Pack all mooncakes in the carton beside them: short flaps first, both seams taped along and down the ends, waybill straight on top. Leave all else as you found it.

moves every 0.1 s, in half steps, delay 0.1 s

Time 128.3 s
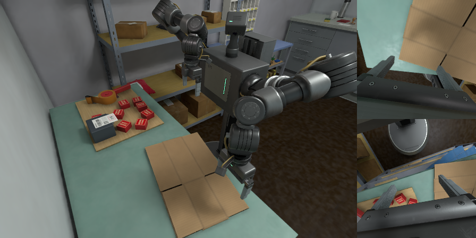C538 R515620462500600500546500411110e485542518 L543647347500600500454500589110e600556364

hold
R500498500 L500498500
R500490500e500490500 L500490500e500490500
R500480500e500480500 L500480500e500480500
R500470503e500470500 L501470501e500470500
R500462503e500462500 L501462501e500462500
R500452500e501454501 L500452500e500454500
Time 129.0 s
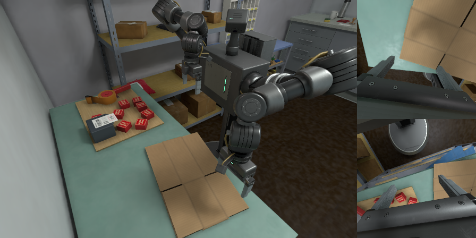C538 R515617462500600500546500411110e485539518 L543644346500600500454500589110e600552364

R500444500e503448503 L500444500e500448503
R500444500e503450503 L500444500e501450504
R500450500e501452501 L501448501e501452501
R500454500e500454500 L499454501e500454500
R500456500e500454500 L499456501e500454500
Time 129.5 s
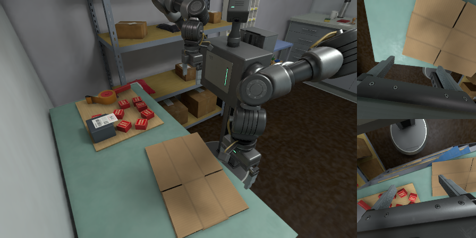C538 R515604462500600500546500411110e486527519 L544631347500600500454500589110e601540365

R500454500e500456500 L500454500e500454500
R500456500e499456499 L500456500e500456500
R501454501e500454500 L500454500e500454500
R500458503e500456500 L500456500e499456499
R499454501e500454500 L500452500e500454500
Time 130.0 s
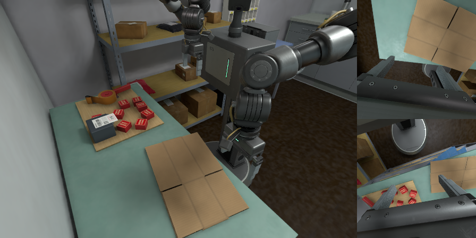C538 R515593462500600500546500411110e486515519 L543620347500600500454500589110e600529365

R500456500e499456499 L501456501e500456500
R500454500e500456500 L501454501e500456500
R500456500e500456500 L500456500e500456500
R500454500e500454500 L500454500e500456500
R500454500e500454500 L500456500e500454500
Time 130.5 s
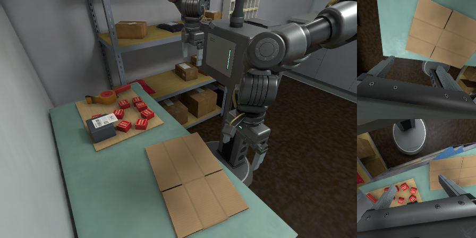C538 R515581462500600500546500411110e486504519 L543608347500600500454500589110e601518365

R500454500e500454500 L499454501e500454500
R500456500e500456500 L499456501e500454500
R499458501e499458499 L500456500e500456500
R499458501e500456500 L500456500e500456500
R501456501e500454500 L500454500e500456500
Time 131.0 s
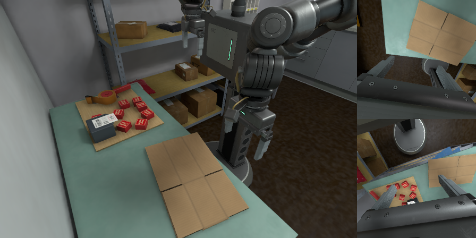C538 R515570462500600500546500411110e486493519 L543597347500600500454500589110e600506365

R501454501e500454500 L501456501e500456500
R501456501e500456500 L501456501e500456500
R500458500e499458499 L500458500e499458499
R500466500e496462496 L500466500e499462496
R500476500e493470495 L500476500e499470496
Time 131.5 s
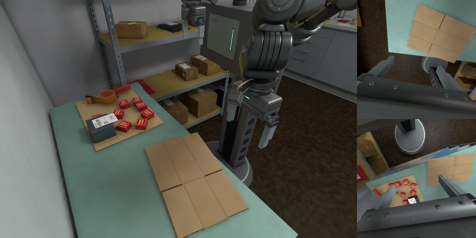C538 R515559462500600500545500411110e485482519 L543586347500600500454500589110e600496365

R499488501e496482498 L500488500
hold
hold
hold
hold
hold
